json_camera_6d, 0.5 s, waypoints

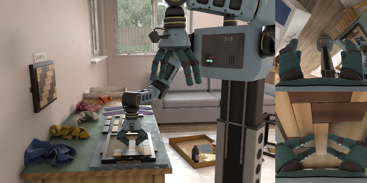R -24 251 1096, 2 98 20, -100 2 -2, 28, tips 19 -22 108, 19 22 109, -19 22 108, -19 -22 109. L 103 -39 666, 3 98 20, -66 -13 74, 112, tips 19 66 131, 19 -66 131, -19 -66 131, -19 66 131. Camera 491, -2 -98 -20
{"right": {"position": [-0.024, 0.251, 1.096], "rotation": [0.022, 0.198, -0.980, -1.000, 0.021, -0.018], "gripper": 0.028, "thumb": [0.019, -0.022, 0.108], "index": [0.019, 0.022, 0.109], "middle": [-0.019, 0.022, 0.108], "ring": [-0.019, -0.022, 0.109]}, "left": {"position": [0.103, -0.039, 0.666], "rotation": [-0.748, 0.150, -0.647, -0.664, -0.131, 0.736], "gripper": 0.112, "thumb": [0.019, 0.066, 0.131], "index": [0.019, -0.066, 0.131], "middle": [-0.019, -0.066, 0.131], "ring": [-0.019, 0.066, 0.131]}}

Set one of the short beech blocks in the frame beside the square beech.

{"right": {"position": [-0.040, 0.221, 1.131], "rotation": [0.022, 0.198, -0.980, -1.000, 0.021, -0.018], "gripper": 0.029, "thumb": [0.019, -0.023, 0.109], "index": [0.019, 0.022, 0.109], "middle": [-0.019, 0.023, 0.109], "ring": [-0.019, -0.022, 0.108]}, "left": {"position": [0.103, -0.038, 0.666], "rotation": [-0.747, 0.150, -0.648, -0.665, -0.131, 0.735], "gripper": 0.112, "thumb": [0.019, 0.066, 0.131], "index": [0.019, -0.066, 0.131], "middle": [-0.019, -0.066, 0.131], "ring": [-0.019, 0.066, 0.131]}}
